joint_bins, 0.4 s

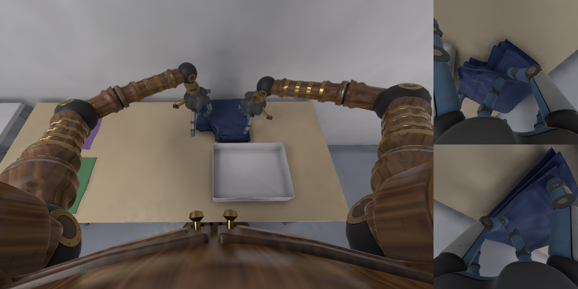R joints 46 76 -114 96 63 -54 -25, 726 -191 895, 25 14 -96, 5 99 16, 0, tips 0 -5 178, 114 2 178, 0 8 178, -115 0 177. L joints 33 65 -95 88 68 -77 -51, 710 60 925, 3 -14 -99, 31 94 -13, 16, tips 0 18 179, 146 0 157, 0 -17 179, -146 0 158. Torso joints 480. Base. Camera 103 -3 1705, 46 -1 -89, -3 -100 0

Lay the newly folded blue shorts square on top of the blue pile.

128 128 128 128 128 128 128 0 128 128 128 128 128 128 128 128 128 128 128 128 130 121 131 143 126 122 161 39 128 131 128 128 128 128 128 125 128 128 128 128 128 128 128 128
